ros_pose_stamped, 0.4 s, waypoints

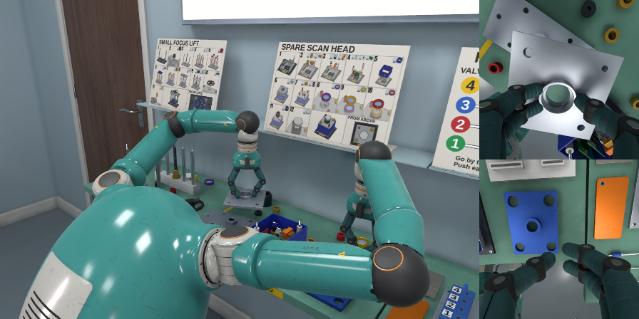R 367 -401 157, 1 0 -100, -1 -100 0, 7, tips 0 -13 146, 12 12 147, -12 12 147. L 433 8 156, 1 2 -100, 65 -76 -1, 35, tips 0 26 145, 12 -26 146, -12 -26 146. Base. Camera -391 -651 651, 72 60 -34, 64 -77 0
right_pose: {position: {x: 0.3672, y: -0.4015, z: 0.1574}, orientation: {x: -1.000, y: 0.005, z: -0.004, w: 0.001}}
right_gripper: {position: 0.0073}
right_thumb: {thumb_x: 0.0000, thumb_y: -0.0127, thumb_z: 0.1456}
right_index: {index_x: 0.0115, index_y: 0.0116, index_z: 0.1470}
right_middle: {middle_x: -0.0115, middle_y: 0.0117, middle_z: 0.1470}
left_pose: {position: {x: 0.4330, y: 0.0076, z: 0.1558}, orientation: {x: -0.937, y: -0.348, z: -0.009, w: 0.008}}
left_gripper: {position: 0.0346}
left_thumb: {thumb_x: 0.0000, thumb_y: 0.0258, thumb_z: 0.1449}
left_index: {index_x: 0.0115, index_y: -0.0262, index_z: 0.1460}
left_middle: {middle_x: -0.0115, middle_y: -0.0256, middle_z: 0.1461}
base: {forward: 0.0000, left: 0.0000, turn_left: 0.000}

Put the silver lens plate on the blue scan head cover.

right_pose: {position: {x: 0.3671, y: -0.4018, z: 0.1570}, orientation: {x: -1.000, y: 0.005, z: -0.004, w: 0.001}}
right_gripper: {position: 0.0074}
right_thumb: {thumb_x: 0.0000, thumb_y: -0.0128, thumb_z: 0.1456}
right_index: {index_x: 0.0115, index_y: 0.0111, index_z: 0.1470}
right_middle: {middle_x: -0.0115, middle_y: 0.0122, middle_z: 0.1471}
left_pose: {position: {x: 0.4131, y: -0.0651, z: 0.1778}, orientation: {x: -0.980, y: -0.200, z: 0.001, w: 0.009}}
left_gripper: {position: 0.0196}
left_thumb: {thumb_x: 0.0000, thumb_y: 0.0018, thumb_z: 0.1355}
left_index: {index_x: 0.0115, index_y: -0.0074, index_z: 0.1402}
left_middle: {middle_x: -0.0115, middle_y: -0.0068, middle_z: 0.1402}
